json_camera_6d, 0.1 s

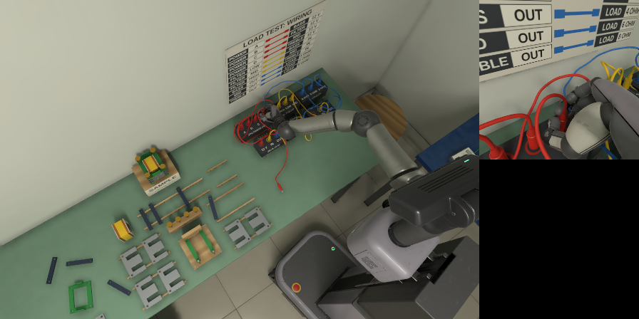R 91 -199 1442, -68 1 74, 39 -85 36, 0, tips 15 29 90, 16 47 90, 6 36 59, -8 34 51. Base. Camera 1329, 1 -40 -92
{"arm": {"position": [0.091, -0.199, 1.442], "rotation": [-0.628, -0.532, -0.568, 0.388, -0.847, 0.365], "gripper": 0.000, "thumb": [0.015, 0.029, 0.090], "index": [0.016, 0.047, 0.090], "middle": [0.006, 0.036, 0.059], "ring": [-0.008, 0.034, 0.051]}, "base": [0.000, 0.000, 0.000]}

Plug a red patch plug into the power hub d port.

{"arm": {"position": [0.094, -0.204, 1.436], "rotation": [-0.625, -0.532, -0.571, 0.389, -0.847, 0.363], "gripper": 0.012, "thumb": [0.015, 0.024, 0.091], "index": [0.014, 0.059, 0.091], "middle": [0.005, 0.036, 0.061], "ring": [-0.008, 0.033, 0.055]}, "base": [0.000, 0.000, 0.000]}
